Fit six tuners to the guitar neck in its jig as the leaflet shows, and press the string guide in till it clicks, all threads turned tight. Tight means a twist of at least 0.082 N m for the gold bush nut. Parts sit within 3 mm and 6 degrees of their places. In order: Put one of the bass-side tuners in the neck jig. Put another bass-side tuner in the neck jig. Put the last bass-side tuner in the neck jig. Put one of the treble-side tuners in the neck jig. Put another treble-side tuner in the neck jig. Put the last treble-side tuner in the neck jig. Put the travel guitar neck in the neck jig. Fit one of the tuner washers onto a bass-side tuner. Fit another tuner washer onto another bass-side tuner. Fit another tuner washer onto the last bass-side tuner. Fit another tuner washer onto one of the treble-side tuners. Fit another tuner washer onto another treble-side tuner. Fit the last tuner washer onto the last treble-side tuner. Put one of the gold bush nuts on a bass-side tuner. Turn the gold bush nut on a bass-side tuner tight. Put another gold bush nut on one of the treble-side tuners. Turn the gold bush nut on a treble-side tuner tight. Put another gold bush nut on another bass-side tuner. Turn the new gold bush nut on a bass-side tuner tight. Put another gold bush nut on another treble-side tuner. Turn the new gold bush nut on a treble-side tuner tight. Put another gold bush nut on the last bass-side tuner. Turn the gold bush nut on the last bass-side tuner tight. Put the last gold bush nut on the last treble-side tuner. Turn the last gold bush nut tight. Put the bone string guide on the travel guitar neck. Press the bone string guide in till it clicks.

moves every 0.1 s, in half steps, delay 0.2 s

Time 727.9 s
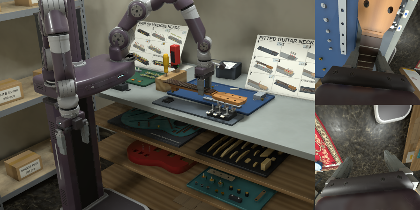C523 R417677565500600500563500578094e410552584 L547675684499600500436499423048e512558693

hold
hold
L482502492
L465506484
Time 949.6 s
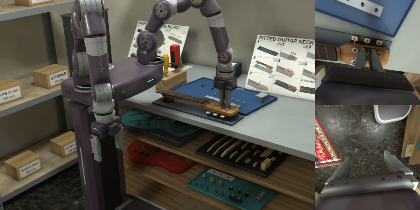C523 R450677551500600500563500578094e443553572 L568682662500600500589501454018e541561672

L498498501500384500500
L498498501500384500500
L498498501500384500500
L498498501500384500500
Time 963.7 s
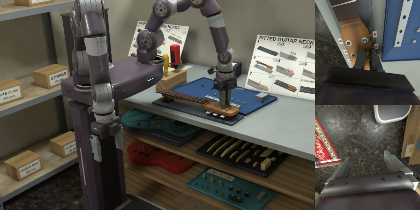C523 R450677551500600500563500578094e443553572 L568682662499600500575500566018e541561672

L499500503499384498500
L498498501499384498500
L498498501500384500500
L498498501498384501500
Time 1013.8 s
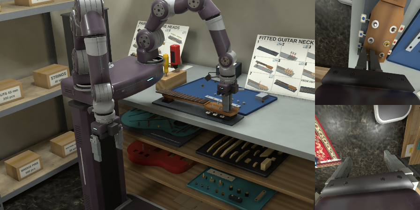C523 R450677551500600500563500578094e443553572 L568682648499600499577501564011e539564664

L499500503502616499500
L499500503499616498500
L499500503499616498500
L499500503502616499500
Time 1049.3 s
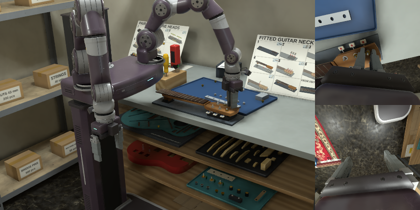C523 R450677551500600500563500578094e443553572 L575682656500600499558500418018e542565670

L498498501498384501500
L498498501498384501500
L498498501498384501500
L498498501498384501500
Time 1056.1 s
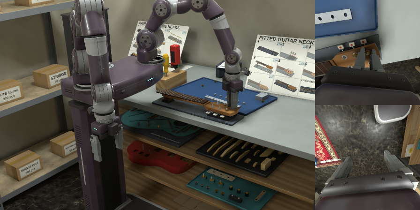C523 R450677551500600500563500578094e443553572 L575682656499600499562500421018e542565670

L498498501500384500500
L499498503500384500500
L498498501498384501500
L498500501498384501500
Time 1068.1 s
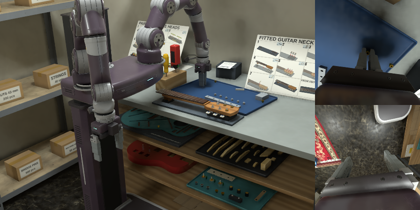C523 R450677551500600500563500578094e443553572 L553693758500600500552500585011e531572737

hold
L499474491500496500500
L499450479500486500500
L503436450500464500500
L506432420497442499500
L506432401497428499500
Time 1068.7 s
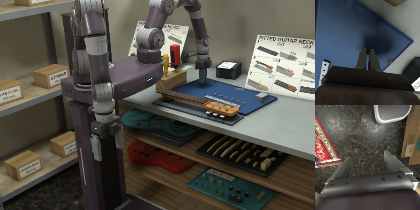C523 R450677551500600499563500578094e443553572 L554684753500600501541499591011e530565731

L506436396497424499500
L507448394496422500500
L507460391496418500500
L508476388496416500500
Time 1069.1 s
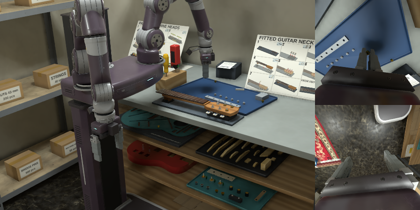C523 R450677551500600500563500578094e443553572 L555671732500600501486499599011e527552715

L508488384496414498500
L508496381496414498500
L508498381495414499500
L508500381495412499500
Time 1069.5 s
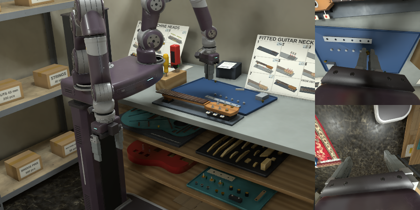C523 R450677551500600500563500578094e443553572 L557668707500600502430499571011e526548700

L507500382496412500500
L507498382496412500500
L508498381495412499500
L509498385496414498500
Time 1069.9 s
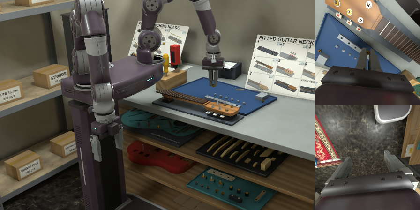C523 R450677551500600500563500578094e443553572 L559668682499600501401499514011e527548686

L506498392497420499500
L504500409496434500500
L503504431496448500500
L502514460497466499500
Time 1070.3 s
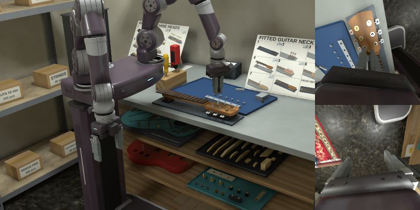C523 R450677551500600500563500578094e443553572 L560668660500600501410500457011e528550674

L502524480497482499500
L500528493
L499528498
L498516501
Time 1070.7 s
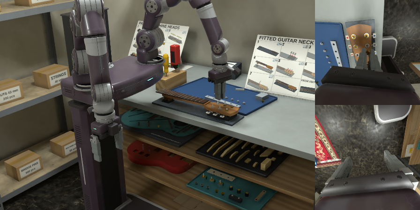C523 R450677551500600500563500578094e443553572 L561672654500600500418500443011e530554670

L498504501
hold
hold
L501510502
L502520503
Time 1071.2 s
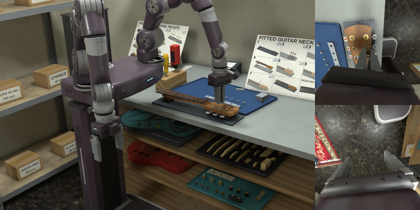C523 R450677551500600500563500578094e443553572 L560674653500600500418500443011e532555669

L501518502
L498512501
L498510501
L501512502
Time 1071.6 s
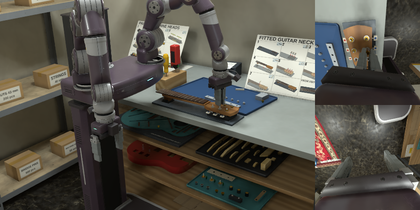C523 R450677551500600500563500578094e443553572 L561678653500600500418500443011e534558668

L500514500
L500510500
L500506500
L498504501
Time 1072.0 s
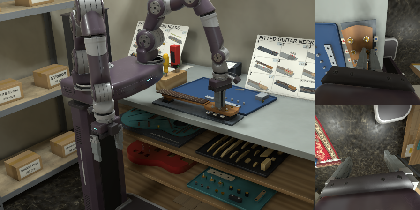C523 R450677551500600500563500578094e443553572 L561681654500600500418500443011e535560667

hold
hold
L500502500500486500500
L500502500500480500500
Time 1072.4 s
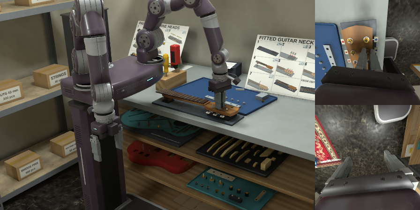C523 R450677551500600500563500578094e443553572 L561681654500600500418500443011e535560667

L501500502500508500500
L501500502500536500500
L499500503500508500500
L499500503499472498500
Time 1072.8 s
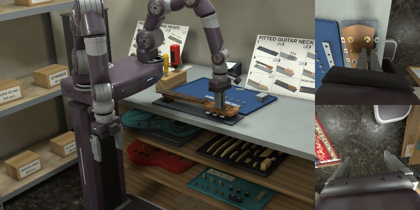C523 R450677551500600500563500578094e443553572 L561681654500600500417500444011e535560667

L498500504499494498500
L497500502500528500500
L497500499500506500500
L497500499500470500500
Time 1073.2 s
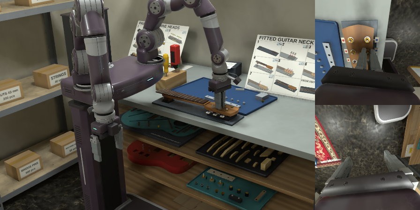C523 R450677551500600500563500578094e443553572 L561681654500600500417500444011e535560667

L497498499500494500500
L499498498500532500500
L500500500498520501500
L501502502498490501500
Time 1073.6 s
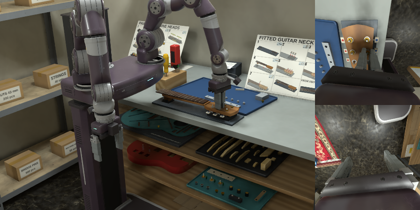C523 R450677551500600500563500578094e443553572 L561681654500600500417500444011e535560667

L499500503500484500500
hold
hold
hold
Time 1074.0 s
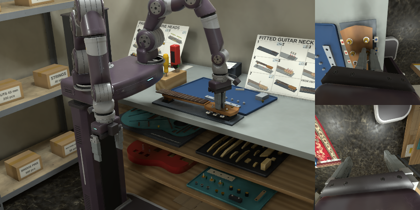C523 R450677551500600500563500578094e443553572 L561682654500600500418500443011e536561667

L500498500500548500500
L500498500500596500500
L498498501500614500500
L498498501500614500500
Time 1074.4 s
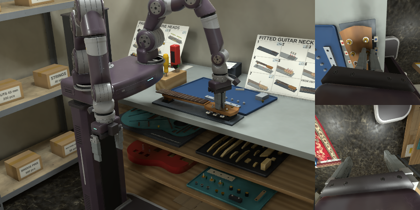C523 R450677551500600500563500578094e443553572 L561682654500600500407500464011e536561667

L498498501500614500500
L498498501500614500500
L498498501499614498500
L498498501499614498500
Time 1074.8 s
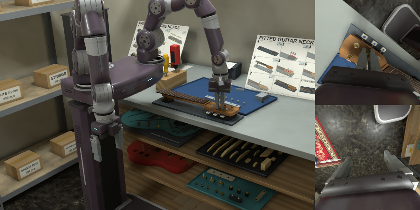C523 R450677551500600500563500578094e443553572 L561682654500600500412500547011e536561667

L498498501502614499500
L498498501502614499500
L498498501502614499500
L498498501500612500500
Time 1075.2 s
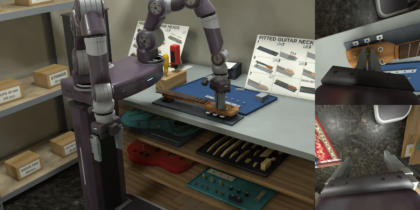C523 R450677551500600500563500578094e443553572 L561682654500600500479500598011e535561667

L498498501500614500500
L498498501502614499500
L498498501502614499500
L498498501500614500500
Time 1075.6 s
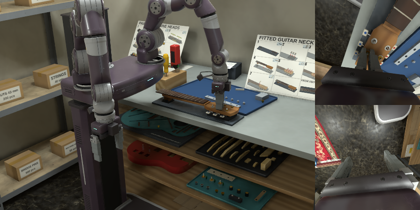C523 R450677551500600500563500578094e443553572 L561682654500600500560501580011e535561667

L498498501500614500500
L499498503501614497500
L498498501501614497500
L498498501502614499500
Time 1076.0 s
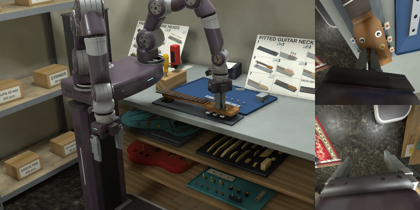C523 R450677551500600500563500578094e443553572 L561682654500600500600500507011e535561667

L500498500500614500500
L501498502500614500500
L501496502499614498500
L500496500501614497500
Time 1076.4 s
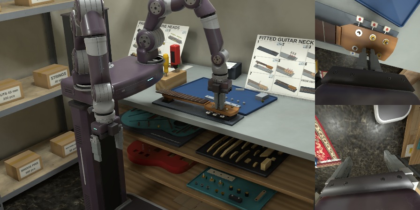C523 R450677551500600500563500578094e443553572 L561682654499600500571500430011e536561667

L500498500501614497500
L500498500500606500500
L500496500500566500500
L500496500499524498500
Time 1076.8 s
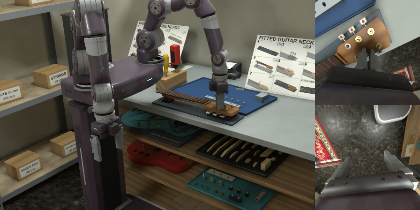C523 R450677551500600500563500578094e443553572 L561682654500600500494500400011e536561667

hold
hold
L498498501500500500510
L498498501500500500507
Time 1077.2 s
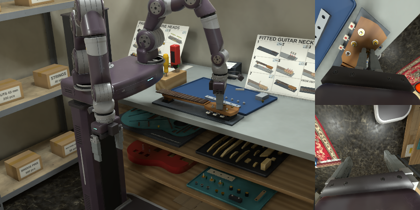C523 R450677551500600500563500578094e443553572 L561682654500600500474500403011e535561667

hold
hold
L499498503500492500500
L499500503498452501500
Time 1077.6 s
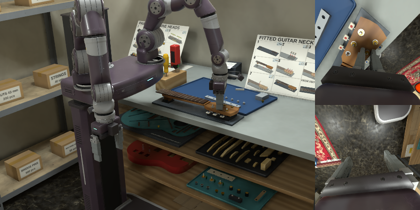C523 R450677551500600500563500578094e443553572 L561682653500600500474500403018e535561667

L498500501498408501500
L498500501500386500500
L498500501500384500500
L498500501498384501500
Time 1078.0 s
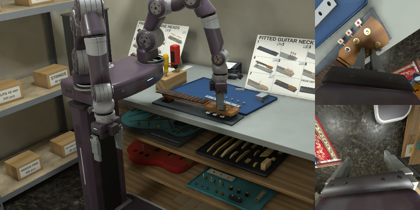C523 R450677551500600500563500578094e443553572 L561682654500600500520500402018e536561667

L499498503498384501500
L499498503500386500500
L498498501500386500500
L498498501498384501500
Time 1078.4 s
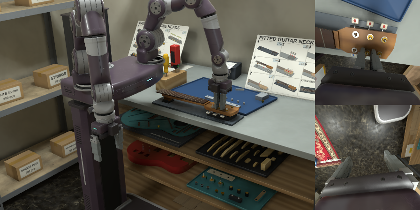C523 R450677551500600500563500578094e443553572 L561682654500600500588500453018e536561667

L498498501498384501500
L498500501500384500500
L498500501500384500500
L499498503498384501500
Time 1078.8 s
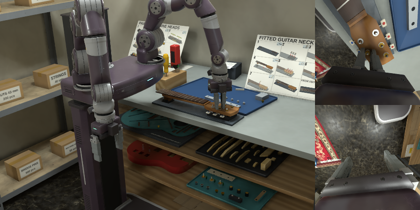C523 R450677551500600500563500578094e443553572 L561682654500600500593500536018e536561667

L499498503498384501500
L500498500498384501500
L500498500498384501500
L498498501498384501500
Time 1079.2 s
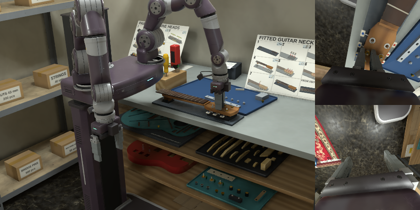C523 R450677551500600500563500578094e443553572 L561682654500600500532500595018e536561667

L498498501500384500500
L499498503500384500500
L499500503498384501500
L498500501497384499500
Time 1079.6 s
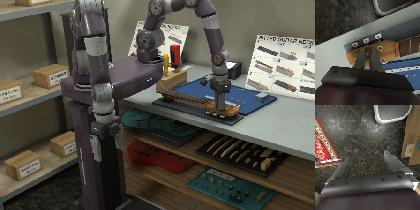C523 R450677551500600500563500578094e443553572 L561682654500600500448500585018e536561667

L500498500500386500500
L498498501500384500500
L498498501500392500500
L498498501499432498500
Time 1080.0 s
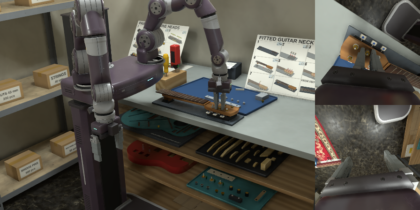C523 R450677551500600500563500578094e443553572 L561682654500600500401500515018e536561667

hold
hold
hold
hold
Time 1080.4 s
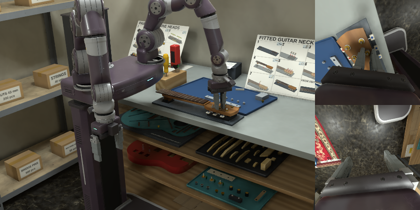C523 R450677551500600500563500578094e443553572 L561682654500600500403500474018e536561667

hold
L500500504
hold
hold
L498498501
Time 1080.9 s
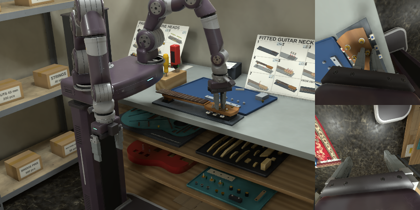C523 R450677551500600500563500578094e443553572 L561682654500600500403500474018e536561667

hold
L498498501500500500489
hold
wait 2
L500498500500508500500
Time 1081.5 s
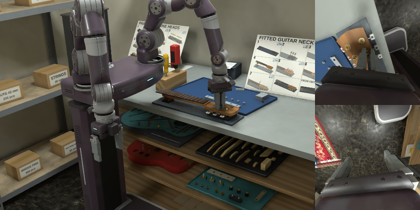C523 R450677551500600500563500578094e443553572 L561682654500600500403500474011e536561667

L500498500500548500500
L499500503500590500500
L499500503500612500500
L498500501500616500500
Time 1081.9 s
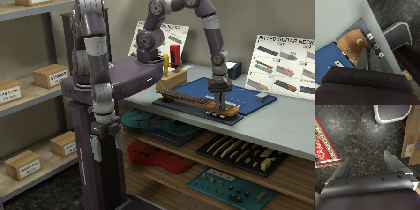C523 R450677551500600500563500578094e443553572 L561682654500600500400500509011e536561667

L498500501500616500500
L498500501502616499500
L498500501502616499500
L498500501502616499500
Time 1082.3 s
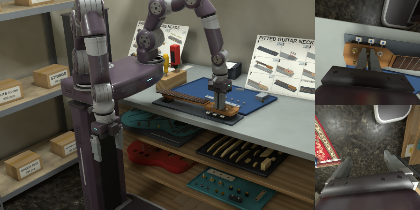C523 R450677551500600500563500578094e443553572 L561682654500600500443501582011e536561667

L499500503501616502500
L498500504501616502500
L498500504502614499500
L498500504502616499500
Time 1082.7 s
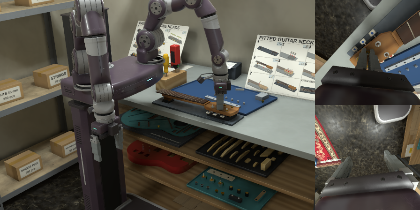C523 R450677551500600500563500578094e443553572 L561682654499600499526501597011e536561667

L499500503502616499500
L499500503502616499500
L499498503502616499500
L499498503502616499500
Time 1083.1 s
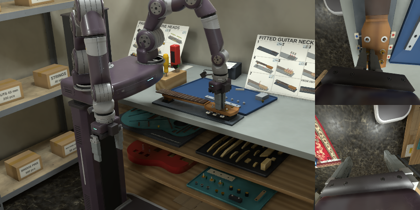C523 R450677551500600500563500578094e443553572 L561682654500600500591500542011e536561667

L499498503500616500500
L499498503500616500500
L499498503501616497500
L499498503501616497500
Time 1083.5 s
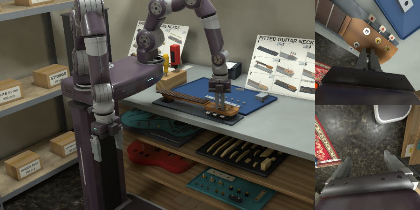C523 R450677551500600500563500578094e443553572 L561682654499600500591501458011e536561667

L499498503502616499500
L499498503502616499500
L501498502500616500500
L501498502500608500500
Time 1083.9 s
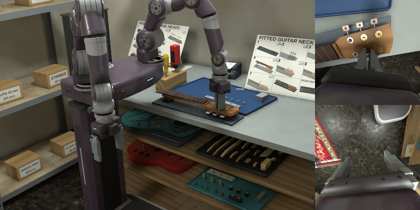C523 R450677551500600500563500578094e443553572 L561682654500600500526500403011e536561667

L501498502499566498500
L501498502499524498500
hold
hold
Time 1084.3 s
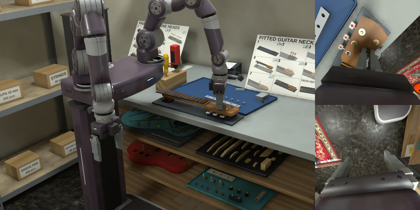C523 R450677551500600500563500578094e443553572 L561682654500600500474500403011e536561667

L499498503500500500510
L499498503500500500507
hold
hold
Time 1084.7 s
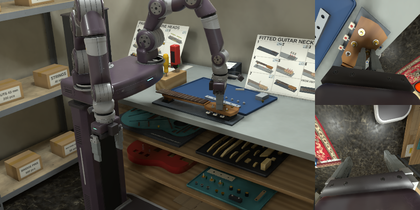C523 R450677551500600500563500578094e443553572 L561682654499600500474499403018e536561667

L498500501500492500500
L498498501500452500500
L498498501500408500500
L498498501500388500500
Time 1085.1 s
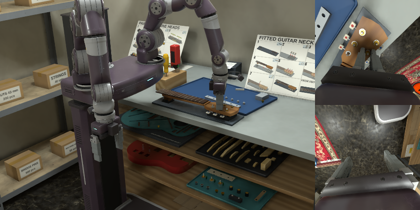C523 R450677551500600500563500578094e443553572 L561682654499600500489500401018e536561667

L498498501500384500500
L499498503500382500500
L499498503500384500500
L498500501498384501500
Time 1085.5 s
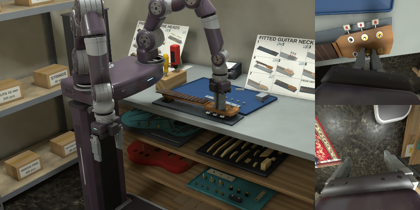C523 R450677551500600500563500578094e443553572 L561682654500600500568500427018e536561667

L498500501498384501500
L498498501500384500500
L500498500500384500500
L500498500498384501500
